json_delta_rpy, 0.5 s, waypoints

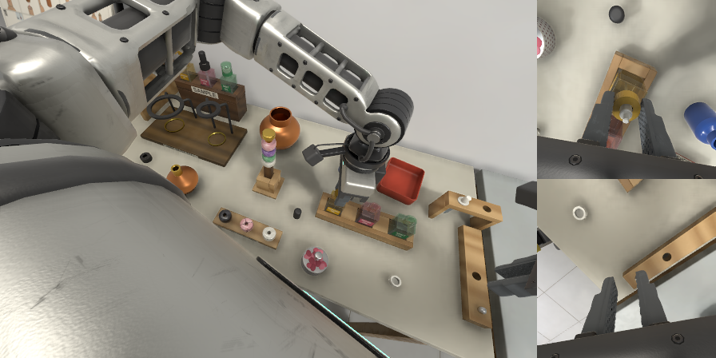R 350 -209 143, 0 0 -100, 98 -18 0, 22. L 373 56 88, 0 0 -100, 91 42 0, 27. Base. Head 37 57. Camera 96 42 502, 43 33 -84, 60 -80 0

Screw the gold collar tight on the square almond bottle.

{"right": {"position": {"x": 0.0, "y": 0.1, "z": -0.1}}, "left": {"rotation": {"roll": 0.0, "pitch": 0.0, "yaw": -0.4}, "grip": 0.35}, "base": {"forward": -0.3, "left": 0.1, "turn_left": 0.0}}
